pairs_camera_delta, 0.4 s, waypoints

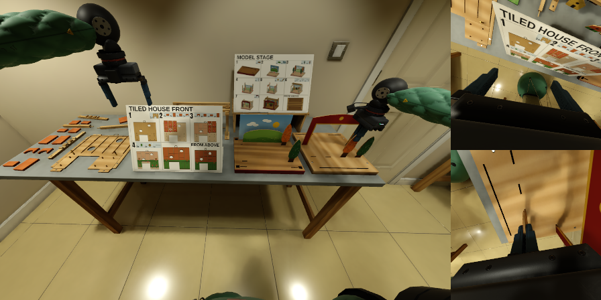R 587 -54 675, 0 76 65, 2 -65 76, 3. L -332 -170 533, 0 76 65, 100 -6 7, 110. Base. Camera 518, 0 -76 -65

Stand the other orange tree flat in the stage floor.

R: position x=-21 y=-16 z=-10 rotation rx=+0.6 ry=+0.0 rz=+0.0 grip=-3 | L: position x=+0 y=+0 z=+0 rotation rx=+0.1 ry=+0.0 rz=+0.0
